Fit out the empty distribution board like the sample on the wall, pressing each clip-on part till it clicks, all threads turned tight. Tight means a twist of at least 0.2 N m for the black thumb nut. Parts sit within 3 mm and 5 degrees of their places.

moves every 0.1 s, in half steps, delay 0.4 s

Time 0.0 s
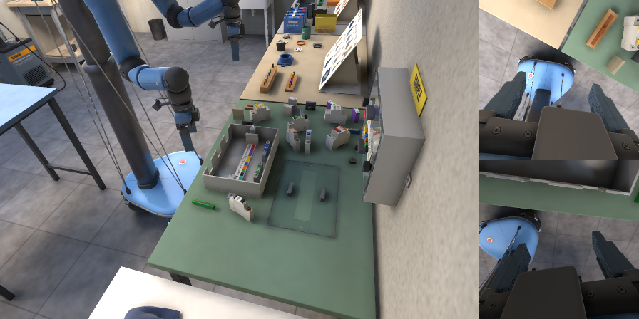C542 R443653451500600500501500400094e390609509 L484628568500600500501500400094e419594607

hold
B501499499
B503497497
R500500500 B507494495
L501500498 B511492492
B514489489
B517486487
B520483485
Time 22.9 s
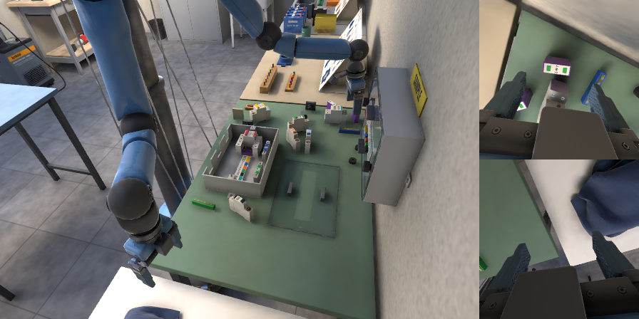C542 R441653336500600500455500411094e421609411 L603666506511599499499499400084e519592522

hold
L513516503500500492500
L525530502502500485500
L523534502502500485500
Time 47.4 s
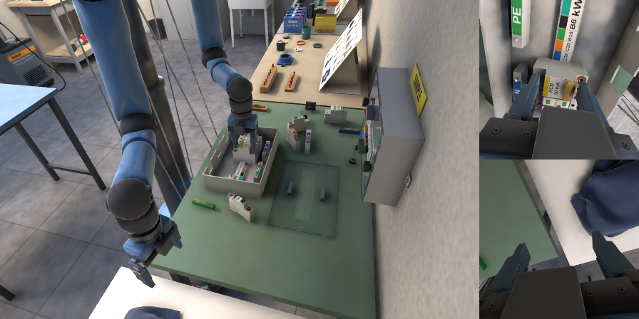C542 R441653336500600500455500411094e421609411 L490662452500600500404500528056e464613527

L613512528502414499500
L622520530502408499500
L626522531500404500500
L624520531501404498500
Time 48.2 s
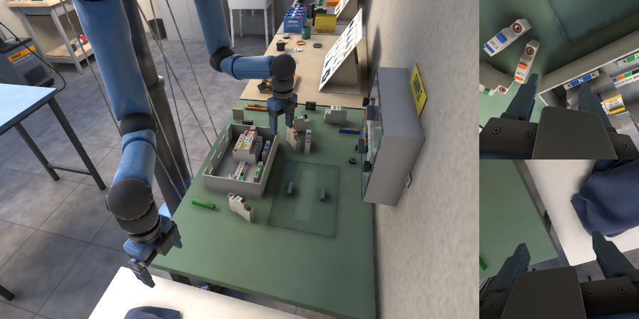C542 R441653336500600500455500411094e421609411 L530656462499600500429499430060e476611519

L533506508499476498500
hold
hold
L498498501500500500500
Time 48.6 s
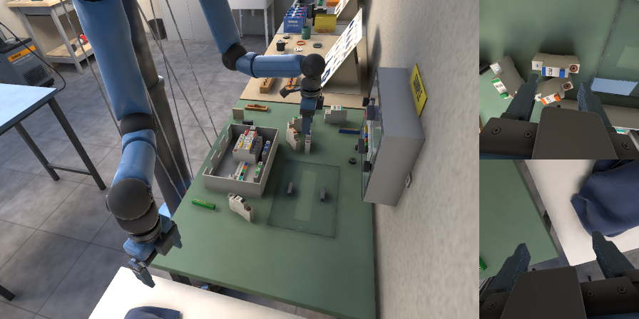C542 R441653336500600500455500411094e421609411 L550660467499600500476500403060e486608515

hold
L500504500
L500524500
L500544500
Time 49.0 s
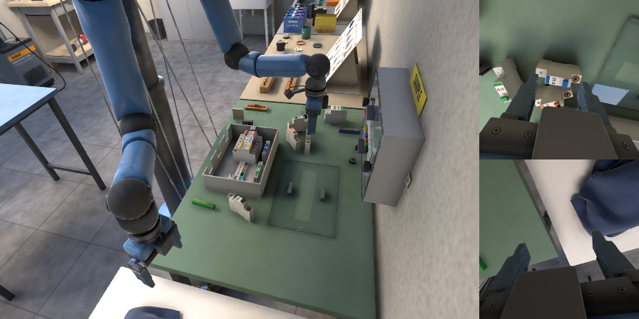C542 R441653336500600500455500411094e421609411 L551660468500600500479500402060e487608515

L500546500499498498500
L499538498499498498472
L498522501
L500506500
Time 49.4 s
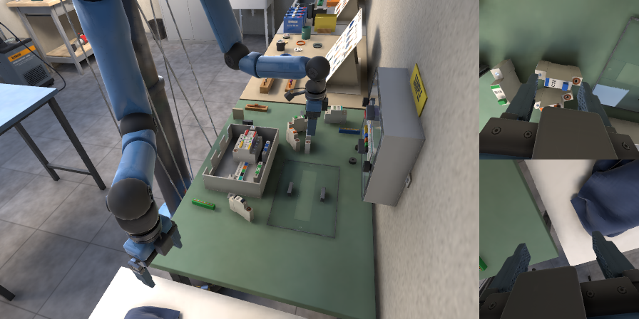C542 R441653336500600500455500411094e421609411 L551665468499600500479500402060e487608515

hold
hold
hold
L500494500
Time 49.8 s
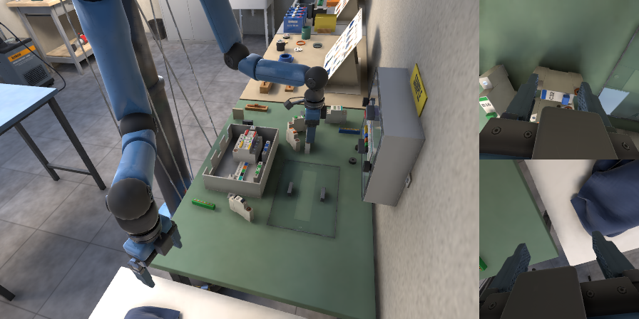C542 R441653336500600500455500411094e421609411 L551670467500600500480500402059e487608515

L500472500
L498446499500502500500
L488418495500510500500
L473402491500520500500
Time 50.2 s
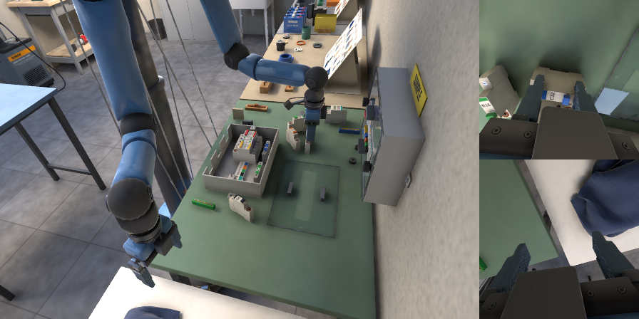C542 R441653336500600500455500411094e421609411 L551670467500600500480500402044e487608515

L441414479500542500500
L411442468501564502500
L395470462501576502500
L387490457501582502500
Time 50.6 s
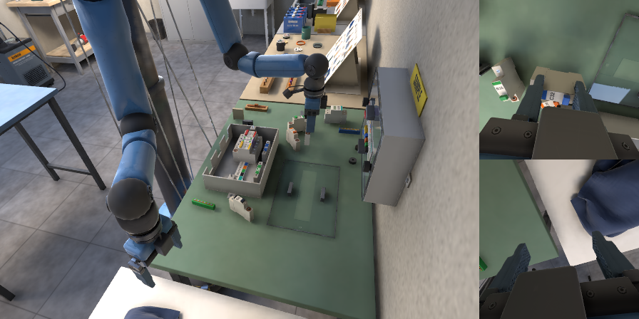C542 R441653336500600500455500411094e421609411 L548654466501600500472500404044e486608515

L385500458500584500500
L387500457498584501500
L390500459498582501500
L392502460498580501500
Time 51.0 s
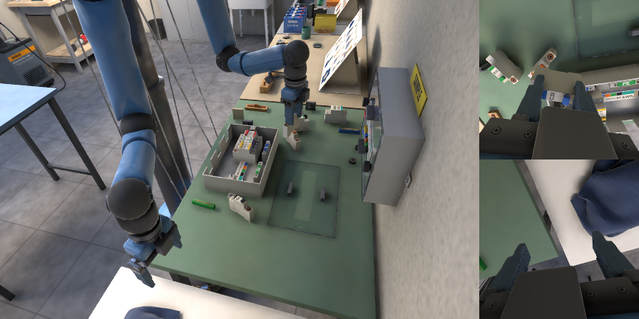C542 R441653336500600500455500411094e421609411 L527646458500600500427500432044e477610516

L399504463500574500500
L408504466502568501500
L429508473502552501500
L451512480501536502500
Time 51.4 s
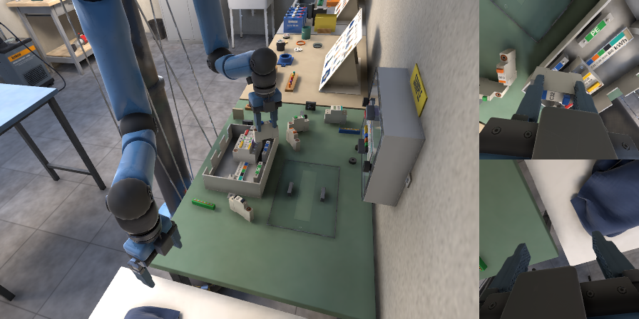C542 R441653336500600500455500411094e421609411 L503646449501600499401501486044e469612519

L475508490501520502500
hold
hold
hold
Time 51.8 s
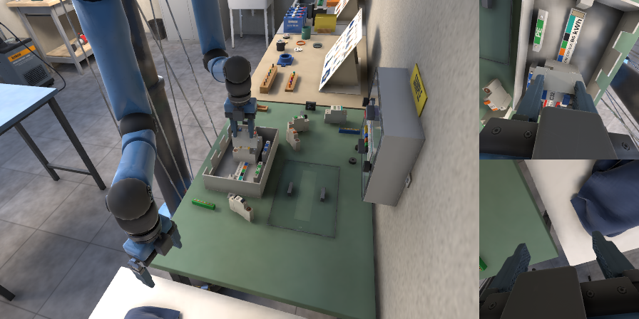C542 R441653336500600500455500411094e421609411 L488647444500600500403500526044e467612517

L501524502
L499552504
L499566504
L501566502
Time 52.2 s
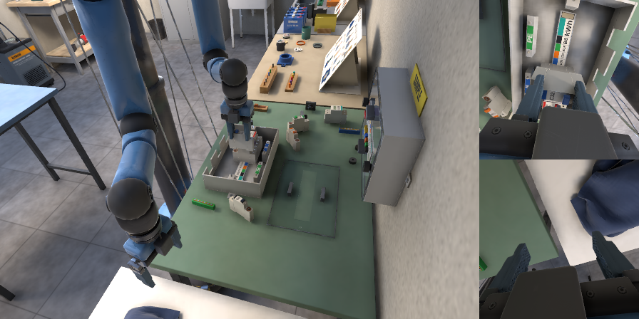C542 R441653336500600500455500411094e421609411 L487648443500600500404500529044e466611517

L501554504
L501540504
L501528502499500498500
L501522502
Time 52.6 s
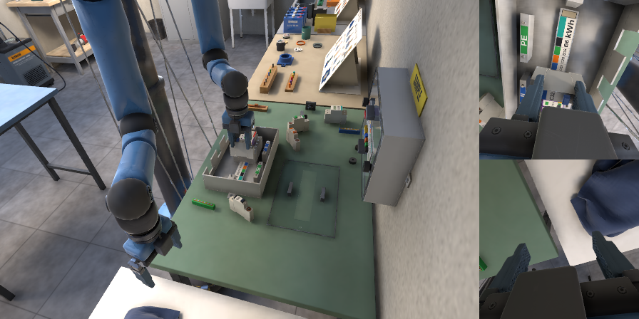C542 R441653336500600500455500411094e421609411 L487661444500600501404500529044e466612520

L500520500
L500524500
L501532502
L501532502
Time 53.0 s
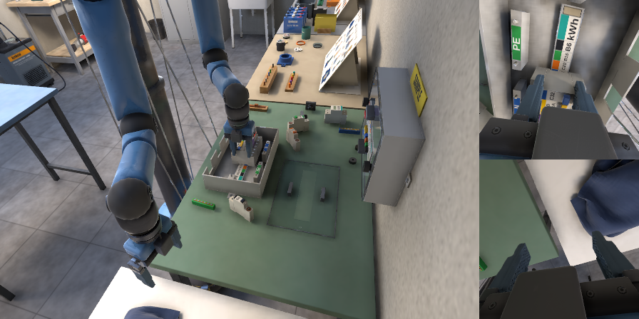C542 R441653336500600500455500411094e421609411 L487668444501600500404500529044e465612521

L501534502
L501532502500500500512
L501518502
L501504502
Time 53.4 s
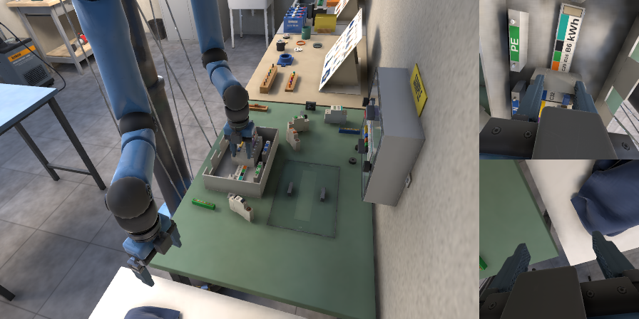C542 R441653336500600500455500411094e421609412 L487669444501600501404500529044e466612520

L501494498
hold
hold
hold
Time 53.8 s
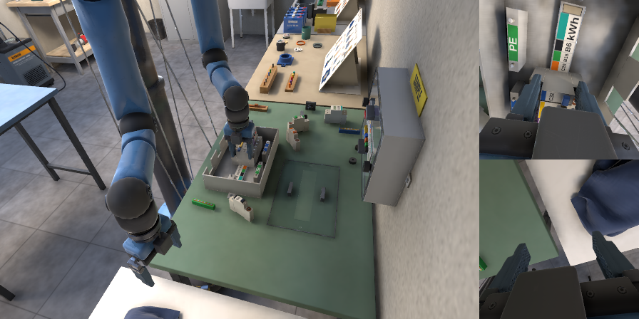C542 R441654336500600500455500411094e420609412 L487669444500600501404500529056e465612521

hold
L500500500
hold
hold
